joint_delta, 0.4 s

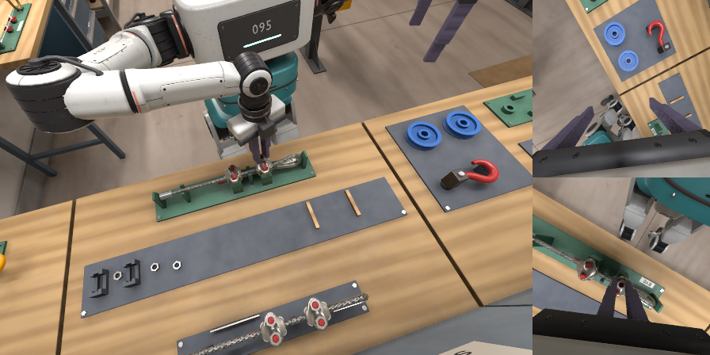R joints 112 33 -103 126 -75 79 -104, 327 -98 95, 0 0 -100, -23 97 0, 18. L joints 144 66 -105 110 -56 115 -70, 326 327 300, 0 0 -100, 88 -47 0, 128. Torso joints 341. Base. Camera 683 -216 646, -46 16 -87, 42 91 -5

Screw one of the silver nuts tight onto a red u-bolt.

R535490463497520470992494 L500500500501500499500500 B500500500
